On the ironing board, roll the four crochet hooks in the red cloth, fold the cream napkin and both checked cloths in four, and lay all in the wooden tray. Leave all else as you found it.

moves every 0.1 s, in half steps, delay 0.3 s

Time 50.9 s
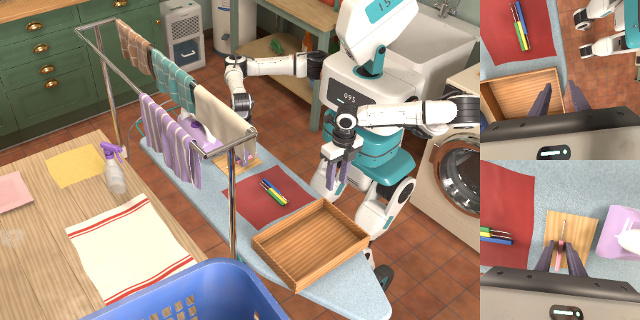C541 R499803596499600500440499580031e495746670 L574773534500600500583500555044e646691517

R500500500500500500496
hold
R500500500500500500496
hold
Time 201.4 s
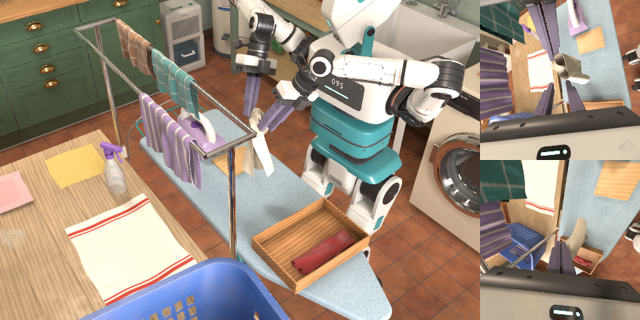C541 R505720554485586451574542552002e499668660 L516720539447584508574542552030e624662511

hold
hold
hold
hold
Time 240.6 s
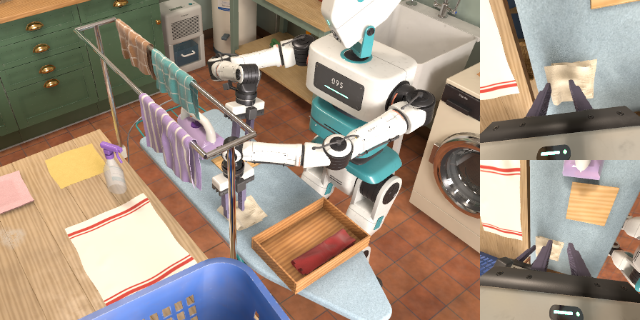C541 R499767569491597477579521557039e481734648 L493800529500600500582500558046e568732525

hold
hold
L500500500
L500502500
L500504500
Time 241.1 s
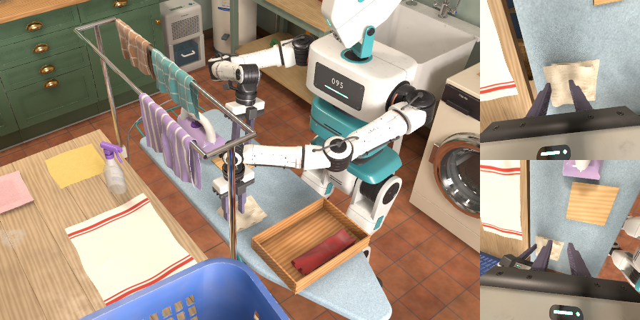C541 R499767569491597477579521557039e481734648 L493802529499600500582500558046e568733525

L500504500
L500504500
hold
L500504500
hold
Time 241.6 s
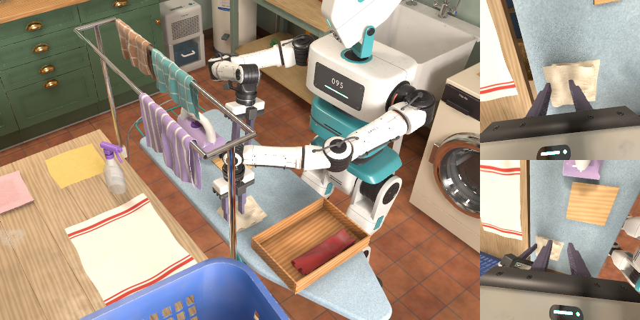C541 R499767569491597477579521557039e481734648 L493803529499600500582500558046e568734525

L500504500500500498494
hold
L500502500
L500502500
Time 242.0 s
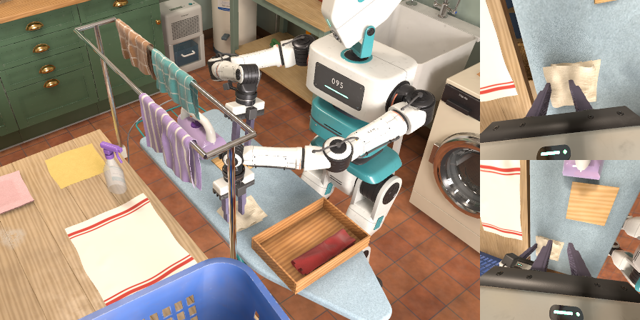C541 R499767569491597477579521557039e481734648 L493804529500600500582500558046e568734525

L500504500500500500497
hold
L500504500
hold
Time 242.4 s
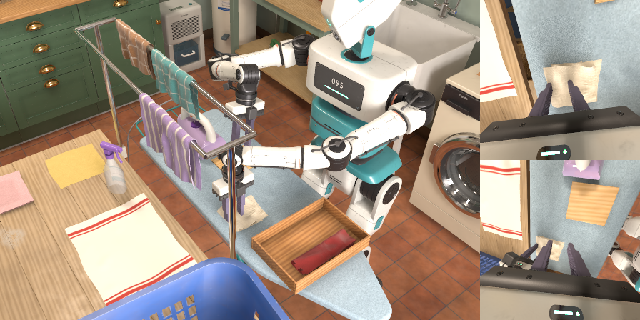C541 R499767569491597477579521557039e481734648 L493804529500600500582500558037e568734526

L500504500500500500494
hold
L500504500500500500497
hold
hold
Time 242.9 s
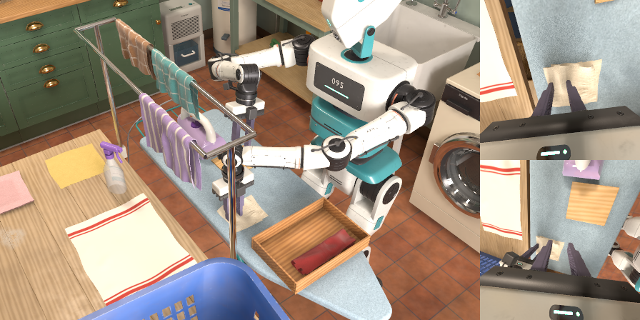C541 R499767569491597477579521557039e481734648 L493804529500600500582500558032e568734526

hold
L502506500500500500494
hold
L500504500500500500497
hold
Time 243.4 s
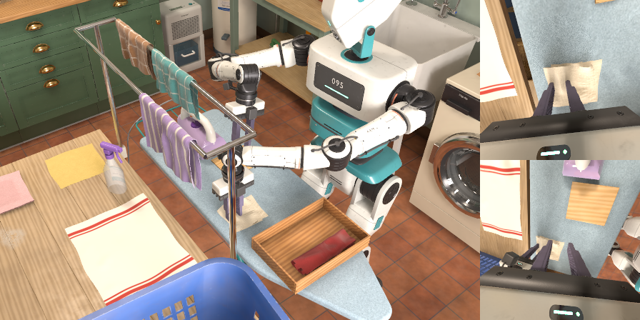C541 R499767569491597477579521557039e481734648 L493804529500600500582500558029e568734526

hold
L500506500
L500506500500498500494
hold
L502506500500500500497
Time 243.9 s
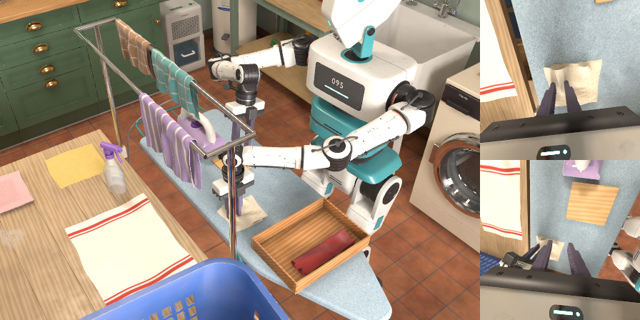C541 R499767569491597477579521557039e481734648 L493804529500600500582500558021e568734526

hold
hold
L500500500500500500500
hold
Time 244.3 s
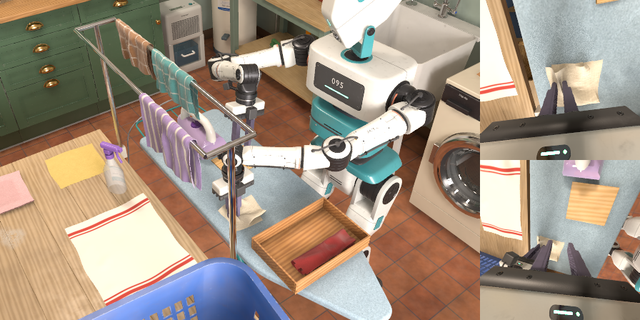C541 R499767569491597477579521557039e481734648 L492804529499600500581501558013e568734526

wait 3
L500502500500500500511
L500504500
hold
hold
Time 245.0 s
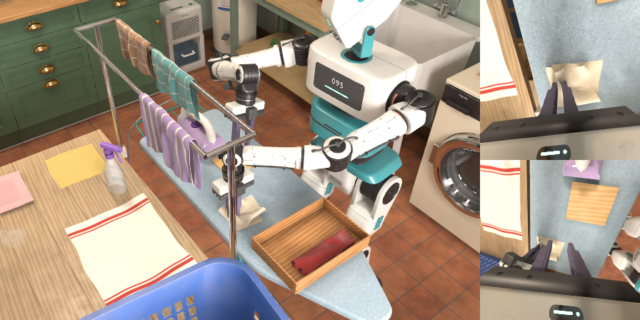C541 R499767569491597477579521557039e481734648 L492804529499600500581501558013e568734526

hold
hold
L500504500500500500511
hold
hold
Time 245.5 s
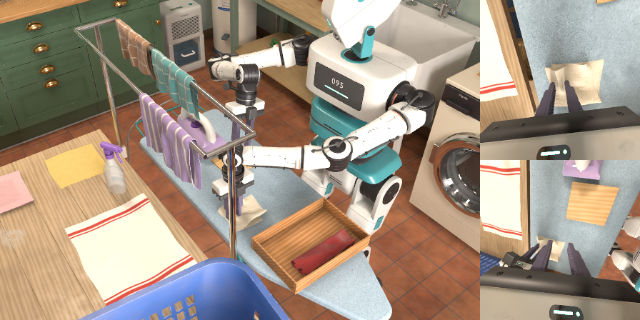C541 R499767569491597477579521557039e481734648 L492804529499600500581501558023e568734526

hold
L502502500500500500511
hold
L500504500
hold
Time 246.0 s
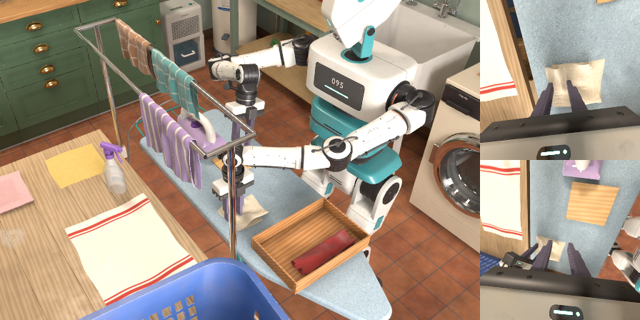C541 R499767569491597477579521557039e481734648 L492804529499600500581501558044e568734526

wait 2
L500500500
L500496500500500498503
L500488500
L496480498502500498509
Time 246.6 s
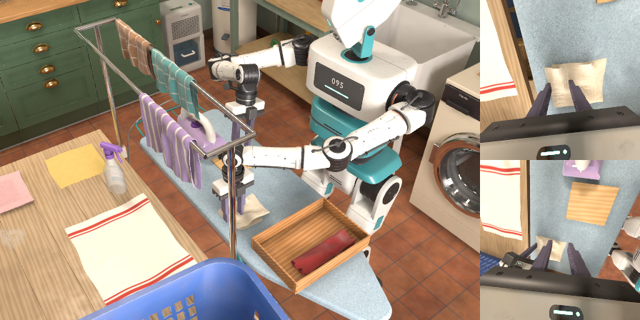C541 R499767569491597477579521557039e481734648 L492804529499600500581501558045e568734526

L488484493502500496500
L483492491502500496509
L488498493502500498500
L494502496
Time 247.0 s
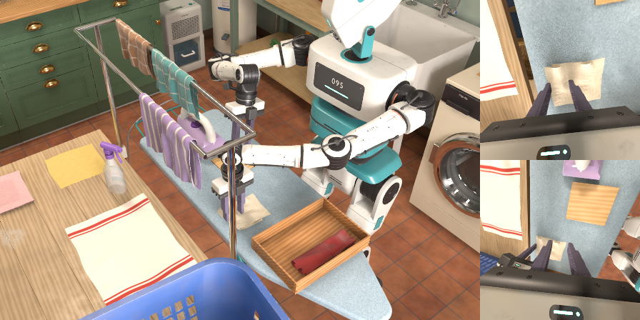C541 R499767569491597477579521557039e481734648 L492802528501600501581499558047e567732527

L498504496
hold
hold
hold
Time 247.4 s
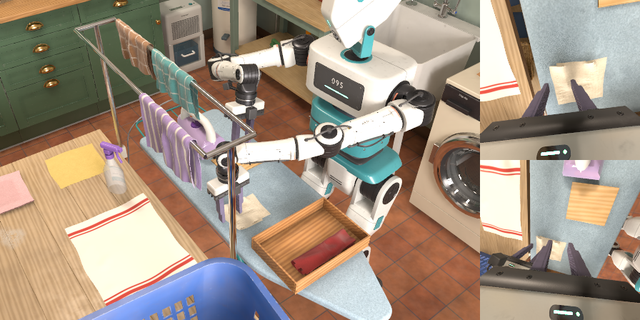C541 R499767569491597477579521557039e481734648 L490801527503600502581496558056e562729536

R498498502 L502498500498504500500
R498494504e498486506 L504494502498510502500
R496486506e495476512 L506486504498516504500
R493482510e495474516 L510480505496522506500
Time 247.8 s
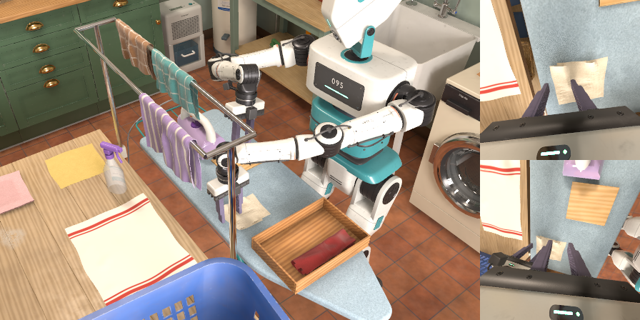C541 R499767569491597477579521557039e481734648 L490801527502600502581497558056e562729536

R489478511e495470520 L514478507493528508500
R489476511e494468522 L515478509493532508500
R489478511e497476520 L515484511494534506500
R491480511500502500500 L515492511494536506500
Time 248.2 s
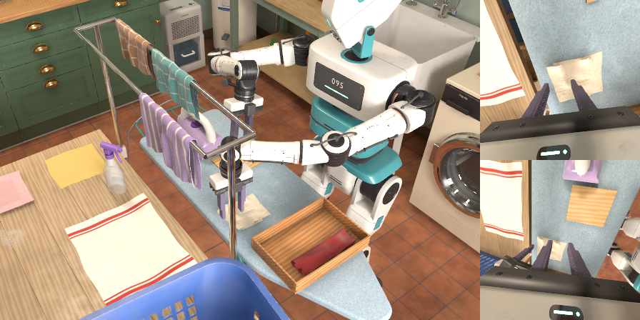C541 R497764571491597477579521557039e480729650 L491798528499600498589502546056e566730527

R491482511 L515498511494536504500
R491486509500500500500 L517500511494534500500
R491486509 L515498511494534500500
R491486511e499486518 L515500511494536500500
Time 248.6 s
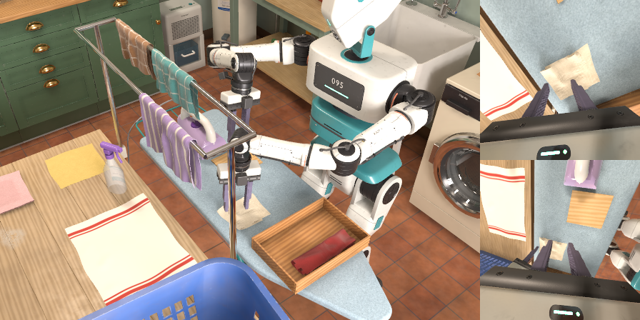C541 R495760573491597477580521557039e479724654 L494795530493600494597508523056e572731518

R491486509e499478520 L517500509494536500500
R493488508e499482514 L517498511494534500500
R493488508e501486510 L517500511494534500500
R491490509e499496510 L517502511492536499500
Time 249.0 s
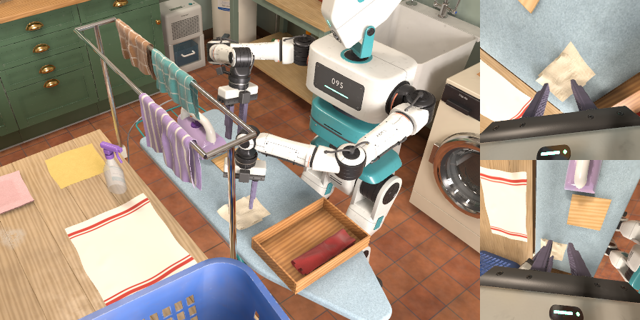C541 R493756575491597477580521557039e479722656 L498795532491599491600509496056e575731514

R491490509e501498508 L517500511492536499500
R493490508e499496508 L515498513494534500500
R493488508e501490508 L517500513494534500500
R493488510e501486514 L517502513494534500500
